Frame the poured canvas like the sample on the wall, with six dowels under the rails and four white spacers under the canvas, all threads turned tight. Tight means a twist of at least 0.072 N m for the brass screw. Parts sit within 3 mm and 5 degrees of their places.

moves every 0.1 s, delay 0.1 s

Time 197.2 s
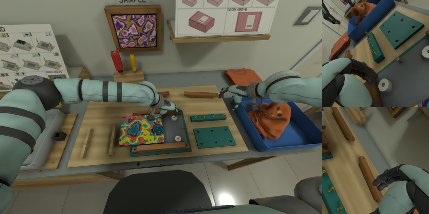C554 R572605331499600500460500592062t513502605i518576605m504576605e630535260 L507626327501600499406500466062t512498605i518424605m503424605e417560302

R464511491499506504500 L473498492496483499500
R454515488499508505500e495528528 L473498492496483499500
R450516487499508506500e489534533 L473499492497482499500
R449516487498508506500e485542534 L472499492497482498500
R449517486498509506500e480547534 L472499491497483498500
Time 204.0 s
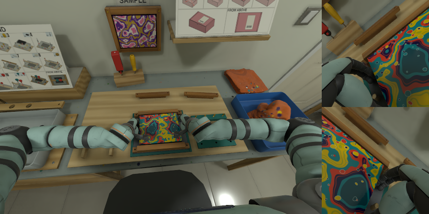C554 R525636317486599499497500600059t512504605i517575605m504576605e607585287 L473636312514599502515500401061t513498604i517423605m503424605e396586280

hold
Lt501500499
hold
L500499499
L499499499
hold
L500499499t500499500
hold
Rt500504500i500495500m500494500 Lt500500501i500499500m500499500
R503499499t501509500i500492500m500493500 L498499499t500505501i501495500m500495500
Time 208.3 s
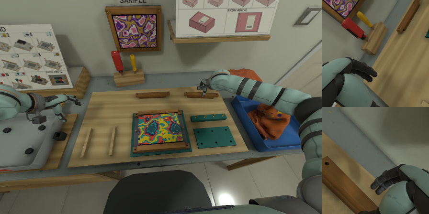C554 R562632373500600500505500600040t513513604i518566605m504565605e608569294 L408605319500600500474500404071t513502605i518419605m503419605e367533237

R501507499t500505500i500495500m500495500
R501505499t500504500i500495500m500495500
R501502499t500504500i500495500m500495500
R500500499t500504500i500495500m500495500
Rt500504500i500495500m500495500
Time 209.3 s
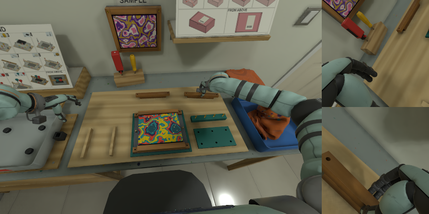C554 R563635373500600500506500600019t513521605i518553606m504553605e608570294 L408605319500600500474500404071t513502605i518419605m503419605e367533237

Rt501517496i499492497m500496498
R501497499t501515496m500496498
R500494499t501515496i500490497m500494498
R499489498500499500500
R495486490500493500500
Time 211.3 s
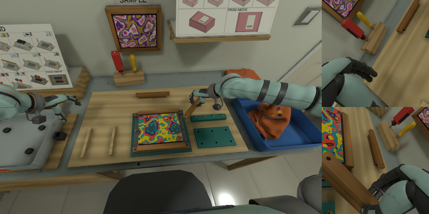C554 R544621341501600500420500560017t513523604i518552605m504553605e619556285 L408605319500600500474500404071t513502605i518419605m503419605e367533237

R488499479500483501500
R488499479499482501500
R488499479499482500500
R489499480500482500500
R489498480500483500500
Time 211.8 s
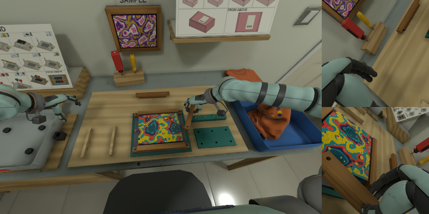C554 R537621330500600500404500530017t513523604i518552605m504553605e618557286 L408605319500600500474500404071t513502605i518419605m503419605e367533237

R488498479500483500500
R488499479500482500500
R489499480500482500500
R490500481500485500500
R492502484499488500500
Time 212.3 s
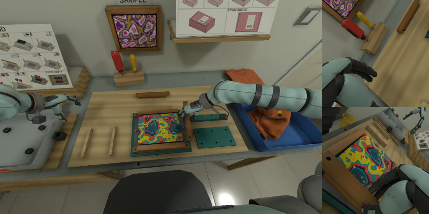C554 R530622318500600501400500496017t513523604i518552605m504553605e616559288 L408605319500600500474500404071t513502605i518419605m503419605e367533237

R496501491499493500500
R499499497500497500500
R500499499
hold
hold
R501499498502501500500
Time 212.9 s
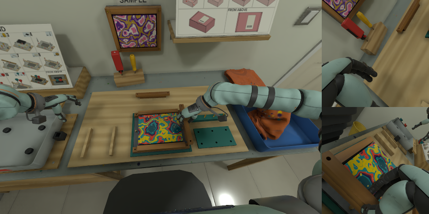C554 R530622317500600500400500491017t513523604i518552605m504553605e615561289 L408605319500600500474500404071t513502605i518419605m503419605e367533237

R500500498505501499500
R500500498506500499500
R500499498505500500500
R500501498
R500503499
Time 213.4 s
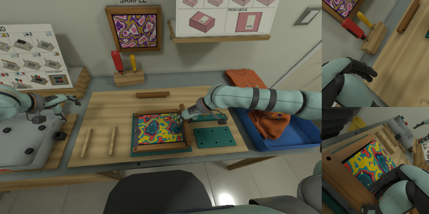C554 R530623317501600508400502492017t513523604i518552605m504553605e616561288 L408605319500600500474500404071t513502605i518419605m503419605e367533237

R500504499
R500504499
R501504499
R501504499
R500504499
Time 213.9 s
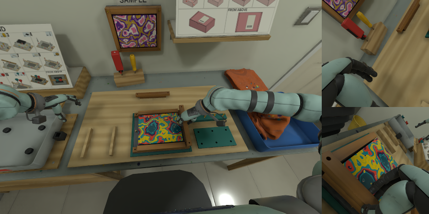C554 R530626317501600508400502492017t513523604i518552605m504553605e616563288 L408605319500600500474500404071t513502605i518419605m503419605e367533237

R500502498501501500500
R500500497501502500500
R499499497500502500500
R497499498
R498499499500501500500
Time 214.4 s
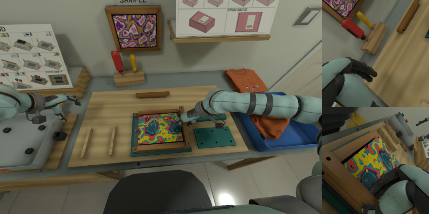C554 R529628316501600508400502494017t513523604i518552605m504553605e616564288 L408605319500600500474500404071t513502605i518419605m503419605e367533237

hold
R500501499
R500502499500501500500
hold
R501500498499502500500t503516495i499491497
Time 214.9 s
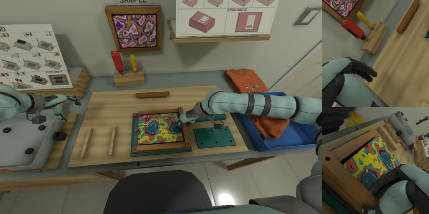C554 R528629316501600508400502496017t512523604i518552605m504553605e615564288 L408605319500600500474500404071t513502605i518419605m503419605e367533237

R501500499497502500500
R501499500495500500500
R500499501495499500500
R499499502496498500500
R499499501498497499500
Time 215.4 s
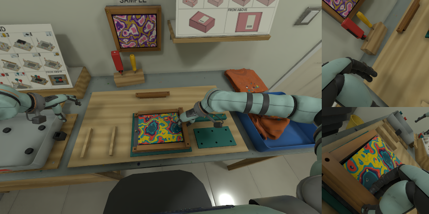C554 R529629317502600500400502495017t513523604i518552605m503553605e614565290 L408605319500600500474500404071t513502605i518419605m503419605e367533237

R499498500500497500500
hold
hold
Rt501512497i499493498m500496499 L509501505500499500500t500498500i500503500m500503500
Rt500504499i500498499m500499499 L520505512500498500500t500492500i500509500m500509500
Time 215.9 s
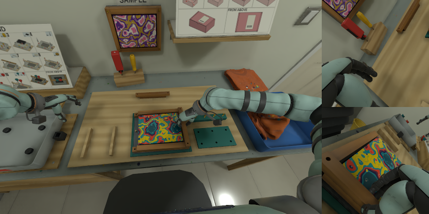C554 R528629317502600500400502492017t513523604i518552605m503553605e613565290 L409605319500600500474500403070t513502605i518419605m503419605e367534239

R500499499500499500500t500499500i500501500m500501500 L530509519500497500500t500489500i500512500m500512500
Rt500499500m500501500 L537511523500496500500t500489500i500511500m500511500
R500499499500500500500t500499500i500502500m500502500 L541511525501495500500t500496500i500505500m500505500
Rt500498500i500502500m500503500 L542511526501495500500t500497500i500503500m500503500e517528548
Rt500497500i500505500m500505500 L543511526500495500500t500501500i500501500m500501500
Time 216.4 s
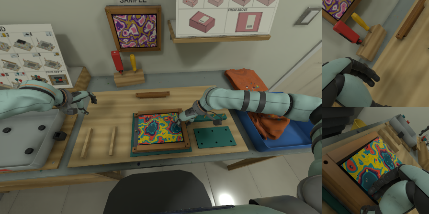C554 R528629317502600500400502492022t513521605i518555605m503556605e613565290 L429612333501600500482500402046t513491605i518432605m503432605e372549261

R501498499t500498500i500505500 L543511526500495501500t500496500i500503500m500502500
R501496499 L542512526501495501500t500499500i500501500m500501500
R502492500500501500500 L542512526501495500500t500498500i500502500m500501500
R510489502500508500500 L542512526501495500500i500499500
R520488505500515500500 L542512525501495500500
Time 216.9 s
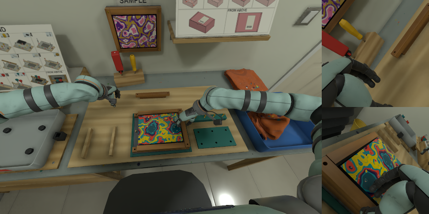C554 R529627317502600500400502494028t512519605i518560605m503559606e615563289 L450618346500600499490499400042t513489605i518435605m503434605e389562284

R524487506500518500500 L542512525501495500500
R525486507501518500500 L542512526501495500500
R524487507501518501500 L541512526501495500500e548511525
R524487507500518501500 L540512526500495500500
R524487507500518500500 L540512526501495499500
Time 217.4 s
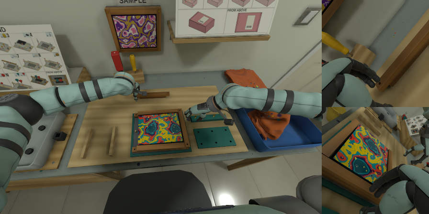C554 R542621321501600500404501528028t512519605i518560605m503559606e623553278 L473626361500600500500500400042t513489605i518433605m503434605e414569298

R523487507500518500500 L538511524501496499500
R523487507500518500500 L529509518501497500500
R523486507500519500500 L520505512501497500500
R523486507500519500500 L509502506
R523486507501518500500
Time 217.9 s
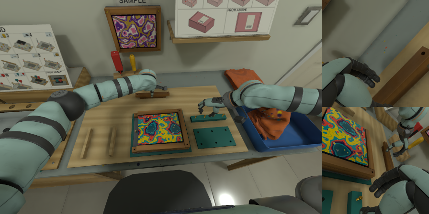C554 R555614326501600500420501559028t512519605i518560605m503559606e628544269 L489631372500600500507500400042t513489605i518433605m503434605e433572302

R523487507501518500500
R523487507500518500500
R523487507500518500500
R523487506500518500500
R521488505500516500500
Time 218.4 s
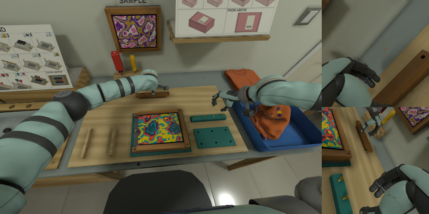C554 R568608330500600500445500583028t512519605i518560605m503559606e630536261 L489631372500600500507500400042t513489605i518433605m503434605e433572302

R517489505501513500500
R509493503501508499500
hold
R499498499500500500500
hold
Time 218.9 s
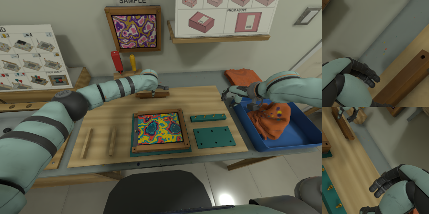C554 R575605332500600500459500591028t512519605i518560605m503559606e630534259 L489631372500600500507500400042t513489605i518433605m503434605e433573302

hold
R499499498
hold
L498498499
L498498500
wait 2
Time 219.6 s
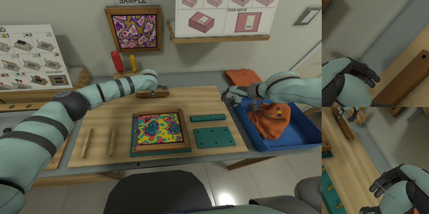C554 R575605332500600500459500591028t512519605i518560605m503559606e630534259 L489631372500600500507500400042t513489605i518433605m503434605e433572302

hold
L499502499t500495500i500505500m500505500e499506502
L498507499
L498508500t500495500i500505500m500505500
L499504500t500495500i500505500m500505500
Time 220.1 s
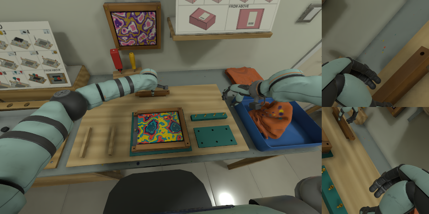C555 R575603331500600500459500591028t512519605i518560605m503559606e630533257 L489632372500600500507500400032t513484605i518439605m503439605e433573301

L499502498t500495500i500505500m500505500
Lt500495500i500505500m500505500
Lt500495500i500505500m500505500
L499499499t500495500i500505500m500505500
Lt499495500i500505500m500505500
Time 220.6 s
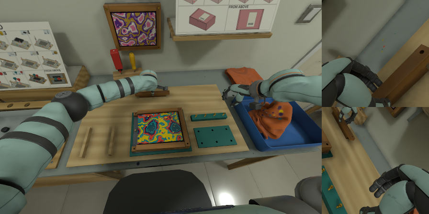C555 R575603331500600500459500591028t512519605i518560605m503559606e630533258 L489633372500600500507500400019t513478605i518446606m503446606e433573301

Lt500498499i500501499m500501499
Lt500492498i500504499m500502499
Lt501486496i499507498m500503498
Lt501484495i499509497m500505498
L499498499
L499494499t501484495i500510497m500506498
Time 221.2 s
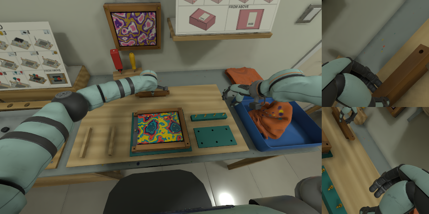C555 R575603331500600500459500591028t512519605i518560605m503559606e630533258 L489633372500600500507500400017t513476604i517446605m503446605e433573301

L499489497500502500500
L496485488500508500500t501485496
L493482480500514500500
L491481476500517500500
L491482475500517500500
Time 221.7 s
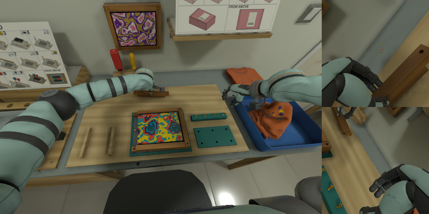C555 R575603331500600500458500591028t512519605i518560605m503559606e630533257 L486626365500600501489501401017t513476605i518447605m503446605e422570300

L491482475499517499500
L492483475499518500500
L492488475500518500500
L491494475500517500500e476493491
L491497475499517500500
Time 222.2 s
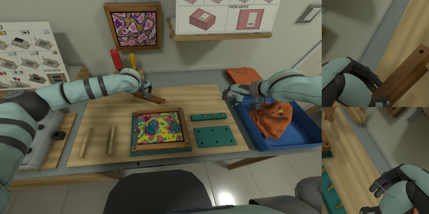C555 R575603331500600500459500591028t512519605i518560605m503559606e630533257 L482619350500600501455501411017t513476605i518447605m503446605e407566296

L492498475499518500500
L492498475499518499500
L491498476500518499500
L491498476500518500500
L491499475499517500500
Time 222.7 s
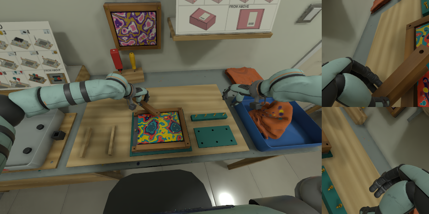C555 R575603331500600500459500591028t512519605i518560605m503559606e630533257 L478619339500600501430501428017t513476605i518447605m503446605e396564289

L492499475499517500500
L492498476500517500500
L491498476500518500500
L491499475499518500500
L492499475499517500500
